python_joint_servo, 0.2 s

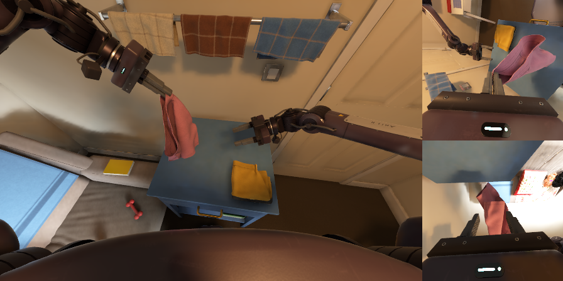R joints 91 64 -113 101 -19 44 57, 488 -113 252, 0 91 -42, -100 0 0, 60. L joints 106 57 -78 101 -74 42 152, 480 118 467, 0 -71 -71, 0 71 -71, 2. Torso joints 801. Base. Camera 130 -2 704, 60 -1 -80, -2 -100 0
right.servo_j([1.596, 1.112, -1.977, 1.770, -0.327, 0.770, 0.990])
right.gripper.move(0.060)
left.servo_j([1.854, 0.999, -1.357, 1.764, -1.292, 0.739, 2.647])
left.gripper.move(0.002)
torso.move(0.801)
base.move(0.000, 0.000, 0.000)

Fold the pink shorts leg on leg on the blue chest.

right.servo_j([1.589, 1.104, -1.974, 1.762, -0.321, 0.774, 0.990])
left.gripper.move(0.004)
